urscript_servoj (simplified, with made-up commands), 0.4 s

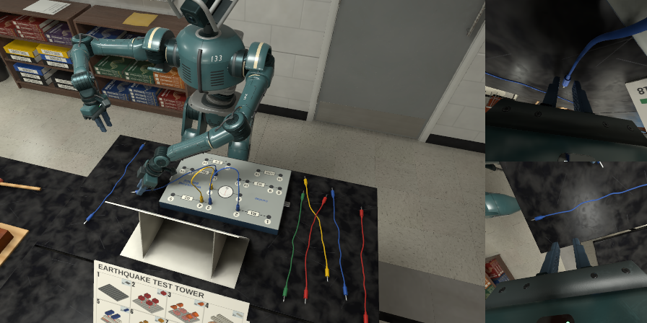R joints 87 83 -83 120 -82 87 -49, 361 -340 990, 1 15 -99, 100 -8 0, 26. L joints 78 0 -110 68 -99 34 9, 505 -153 822, 22 -51 -83, 91 41 -1, 26. Torso joints 406. Base. Camera 1206 442 1883, -66 -16 -73, -26 97 2
right: servoj([1.5110, 1.4488, -1.4567, 2.0929, -1.4395, 1.5246, -0.8510])
right: rq_move(194)
left: servoj([1.3693, -0.0083, -1.9243, 1.1874, -1.7198, 0.5890, 0.1505])
left: rq_move(196)
set_torso([0.406])
set_base([0.000, 0.000, 0.0000])

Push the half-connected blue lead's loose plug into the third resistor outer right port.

right: servoj([1.5108, 1.4486, -1.4569, 2.0917, -1.4391, 1.5242, -0.8520])
left: servoj([1.3506, -0.0234, -1.9246, 1.1539, -1.7151, 0.5807, 0.1297])
set_base([0.000, 0.000, 0.0001])
